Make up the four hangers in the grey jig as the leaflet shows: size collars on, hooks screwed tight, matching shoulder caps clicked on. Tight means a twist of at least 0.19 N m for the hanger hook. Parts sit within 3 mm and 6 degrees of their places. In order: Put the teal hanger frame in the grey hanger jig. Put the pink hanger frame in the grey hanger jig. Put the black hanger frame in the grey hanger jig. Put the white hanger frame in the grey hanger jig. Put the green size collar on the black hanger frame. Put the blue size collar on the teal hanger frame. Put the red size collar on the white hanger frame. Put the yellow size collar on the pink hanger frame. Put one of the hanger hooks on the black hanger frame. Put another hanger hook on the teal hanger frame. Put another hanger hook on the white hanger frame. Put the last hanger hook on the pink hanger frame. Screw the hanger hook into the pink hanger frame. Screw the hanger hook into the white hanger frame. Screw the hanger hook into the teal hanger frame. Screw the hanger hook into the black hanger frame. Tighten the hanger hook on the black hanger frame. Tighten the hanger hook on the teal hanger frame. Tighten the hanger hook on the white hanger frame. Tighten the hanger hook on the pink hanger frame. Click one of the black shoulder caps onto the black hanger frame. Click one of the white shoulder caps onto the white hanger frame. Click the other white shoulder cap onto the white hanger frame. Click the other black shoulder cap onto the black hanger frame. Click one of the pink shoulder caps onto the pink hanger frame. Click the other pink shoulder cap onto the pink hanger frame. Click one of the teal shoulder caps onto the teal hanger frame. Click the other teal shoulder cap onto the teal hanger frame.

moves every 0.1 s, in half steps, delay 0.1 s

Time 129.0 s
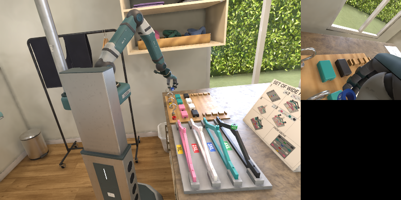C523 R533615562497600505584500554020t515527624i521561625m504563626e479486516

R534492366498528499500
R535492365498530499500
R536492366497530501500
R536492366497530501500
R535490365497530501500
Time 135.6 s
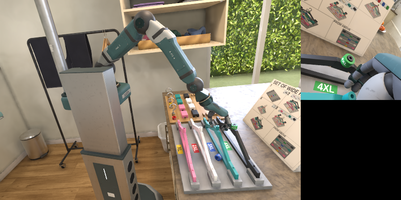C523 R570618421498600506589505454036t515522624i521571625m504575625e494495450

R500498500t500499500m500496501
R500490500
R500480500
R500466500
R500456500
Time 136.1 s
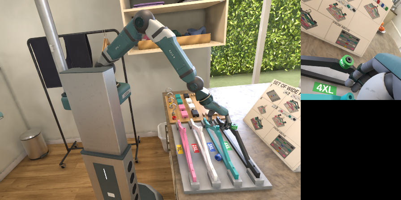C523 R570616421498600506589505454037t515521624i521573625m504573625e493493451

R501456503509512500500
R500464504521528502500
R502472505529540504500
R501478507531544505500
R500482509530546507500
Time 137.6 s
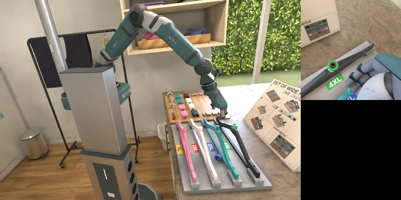C523 R570600427510587548534542416037t515521624i521573625m504573625e489488453

Rt509504501i500509501m500503501
Rt535521496i502528498m500516503
Rt550542482i504552486m500550497
Rt543559464i505557474m500568483
Rt510564455i503539479m500557477
Rt491547464i502517487m500528484
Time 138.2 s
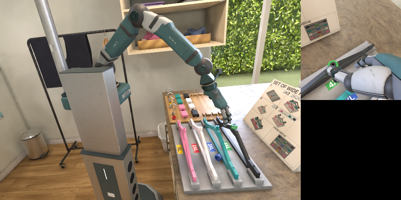C523 R570600427510587548534542416048t570567602i525629610m504631620e489488453

Rt487527478i501508492m500510491
Rt495507494i501502497m500501500
Rt496496507i502493507m500462518
Rt491486516i502481516m501409506
Rt482480518i502475518m501397462
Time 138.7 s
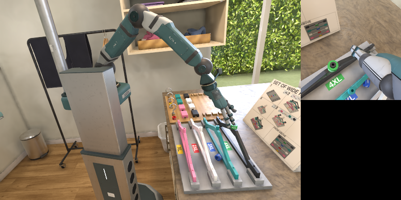C523 R570600427510587548534542416018t557600579i528637604m504628621e489488453

Rt477482512i501483511m501431442
Rt483488507i501489506
Rt491497499i500492504
Rt498497501m500500493
Rm500501495 B500500501
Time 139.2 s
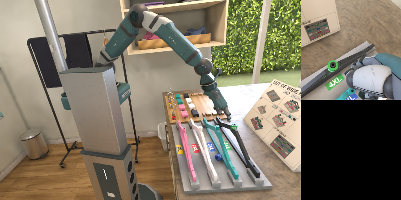C523 R570600427510587548534542416000t533581594i529612621m505539569e489488453

Rt500497501 B503500506
B509500517
B517500533
R502500505 B524501551
R501500507 B530502565
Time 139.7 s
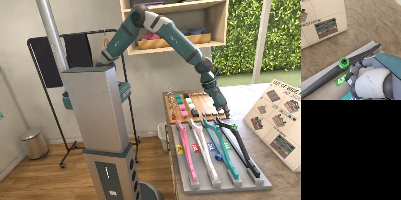C523 R573600437508587548538542418000t533578594i529610622m505540564e490488458

B535503577
B539504583
R499500502 B542504587
B543505586
B541505583
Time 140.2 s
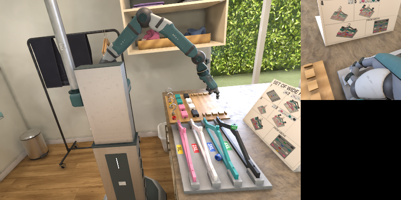C523 R578600494495587548558542430000t533578594i529610622m505540564e493488491

B538504577
R499498497 B534504566
B529503555
B522503541
R500500496 B515502526
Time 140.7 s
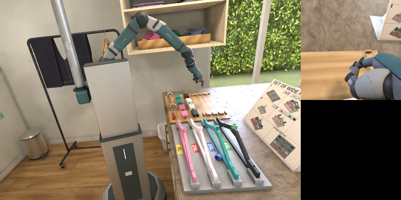C523 R570600547484587546573542446000t533578594i529610622m505540564e488488525

hold
R501500494 B502502496
B501502485
B502502474
B504502463
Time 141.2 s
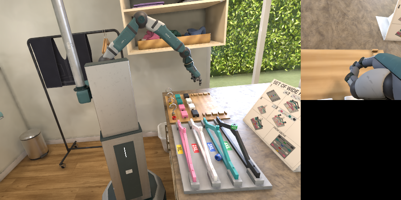C523 R569600550483587546573542446000t533578594i529610622m505540564e486488531

R500500500 B505502453
B506502444
R501500498 B506502435
B507501427
B508501421
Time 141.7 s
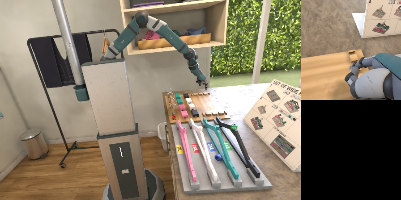C523 R574600526492587548562542434000t533578594i529610622m505540564e489488523

B508501417
R500500500 B509501414
B509501413
B509501412
B509501413
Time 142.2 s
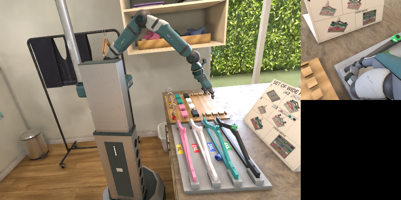C523 R573600487506587548541542419000t533578594i529610622m505540564e490488509

B509501417
B508501423
B508501429
B507502438
B506502447
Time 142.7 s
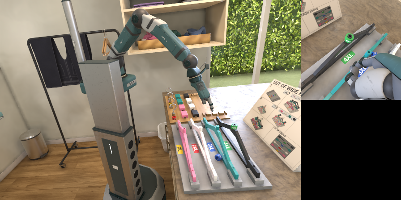C523 R562600454518587545518542411000t533578594i529610622m505540564e488488496

B504502457
R500500500 B504502468
B503502481
R501498503 B501502492
R501498503
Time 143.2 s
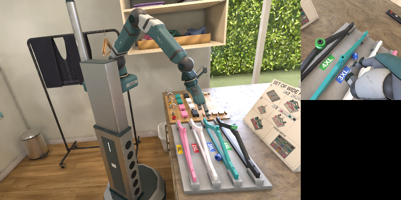C523 R555600440524587542507542409000t533578594i529610622m505540564e485488490

hold
hold
hold
hold
hold
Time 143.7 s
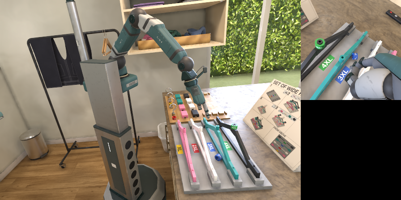C523 R555600440524587542507542409000t533578594i529610622m505540564e485488490

R499500497 B500500500
R501502489
R503506477499498502500
R505510451
R508516428498498504500
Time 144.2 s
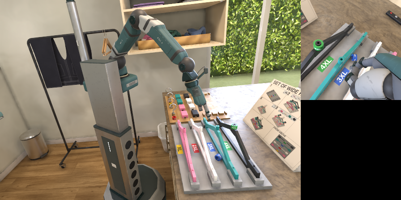C523 R555601437523588542507542409000t533578594i529610622m505540564e486489489

R510530420500496504500
R509542426498496504500
R507556447499498502500
R505562469
R505566487498498499500
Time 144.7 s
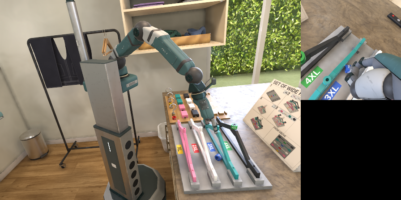C523 R558611420519589543508542409000t533578594i529610622m505540564e490503478

R504562493
R502548496
R501534498
R500518500
R500506500
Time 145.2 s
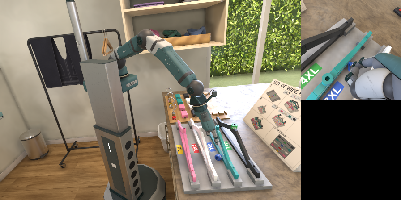C523 R559624418519589542509541409000t533578594i529610622m505540564e493513474

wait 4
R498500499
hold
hold
hold
R502508501
R504518500
R507532499
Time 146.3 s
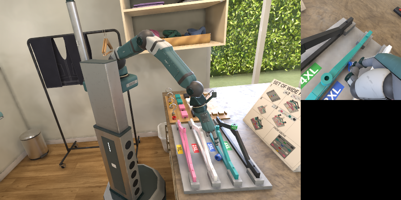C523 R558625418519589542509541409000t533578594i529610622m505540564e493514474

R507540499500498500500
R506538497496496498500
R505530494493494496500
R504524493490494493500
R503518490490496493500
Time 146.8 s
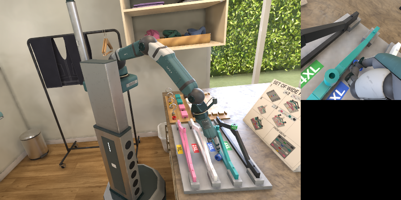C523 R560634417519590540512539409000t533578594i529610622m505540564e495521472

R501512489492498494500
R501506489496500495500
R498498490500502500500
R497490489505504503500
R497486489508504506500
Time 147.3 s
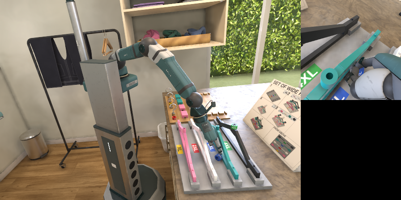C523 R561636415521591536514533407000t533578594i529610622m505540564e495523472

R497486489508504506500
R497488489508506506500
R495488488509508505500
R495490488511508506500
R498490487510508507500
